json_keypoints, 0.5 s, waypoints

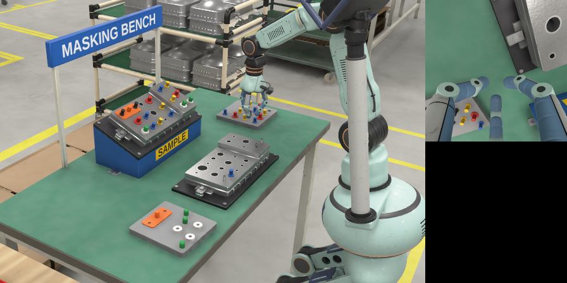R 388 -72 126, -1 1 -100, 81 59 0, 26, tips 0 -21 147, 18 11 147, -18 10 146. Base. Camera -379 1573 949, 43 -77 -46, -86 -51 4
{"arm": {"points": [389.0, -73.0, 245.6, 369.4, -85.3, 125.7, 406.3, -58.1, 125.6], "thumb": [0.0, -20.9, 146.6], "index": [18.4, 10.9, 146.6], "middle": [-17.9, 10.3, 146.2]}, "base": [0.0, 0.0, 0.000]}

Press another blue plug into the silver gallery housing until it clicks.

{"arm": {"points": [422.1, -185.0, 226.5, 401.9, -194.8, 106.4, 442.2, -173.3, 106.6], "thumb": [0.0, -21.0, 146.5], "index": [18.1, 10.6, 146.0], "middle": [-17.6, 10.4, 146.3]}, "base": [-0.1, 0.2, 0.000]}
